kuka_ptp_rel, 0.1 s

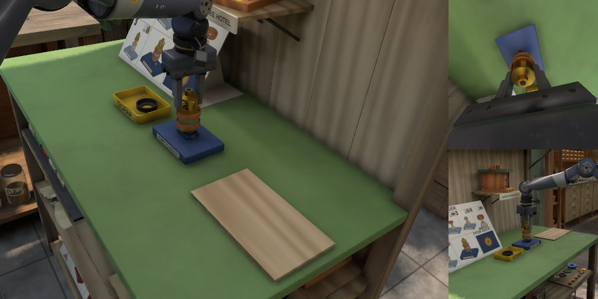R joints -4 57 46 0 77 109, 671 46 976, 0 1 -100, -97 26 0, 43. Torso joints 523. Base. Camera 63 -524 1436, 65 49 -58, 64 -77 7

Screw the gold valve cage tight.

GRIP(58.0)
